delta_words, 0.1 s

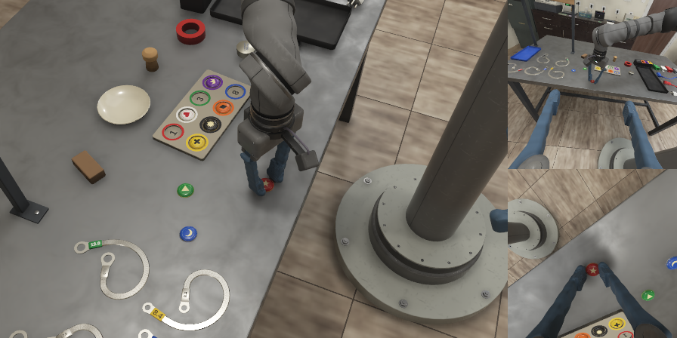R 32 761 517, -1 100 -1, -74 -2 -67, 26. L 326 544 377, -82 46 35, 39 -1 92, 124. Camera 776, 1 82 58, 100 -1 0

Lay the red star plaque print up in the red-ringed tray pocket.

R right 30 down 2 away 29 tipaway 1 cw 5 tipright 1 open 1 L right 0 tipaway 0
